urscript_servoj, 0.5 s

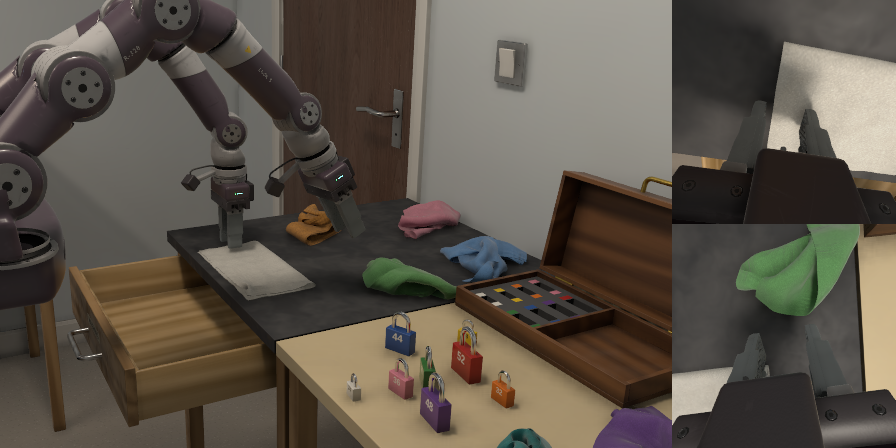R joints -4 42 -1 93 -11 21 8, 611 -167 943, 43 -4 -90, 7 -99 7, 41. L joints -9 52 -6 100 -1 34 9, 501 120 843, 0 0 -100, 0 -100 0, 35. Torso joints 670. Base. Camera -15 -1278 1363, 45 84 -31, 88 -47 2
servoj([-0.0666, 0.7263, -0.0125, 1.6283, -0.1902, 0.3613, 0.1456]) # right
rq_move(144) # right
servoj([-0.1582, 0.9139, -0.0979, 1.7378, -0.0090, 0.5849, 0.1631]) # left
rq_move(161) # left
set_torso([0.670])
set_base([0.000, 0.000, 0.0000])

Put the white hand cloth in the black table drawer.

servoj([-0.0661, 0.7412, -0.0173, 1.6063, -0.1839, 0.3720, 0.1373]) # right
servoj([-0.1577, 0.9346, -0.0870, 1.7309, -0.0088, 0.5576, 0.1592]) # left
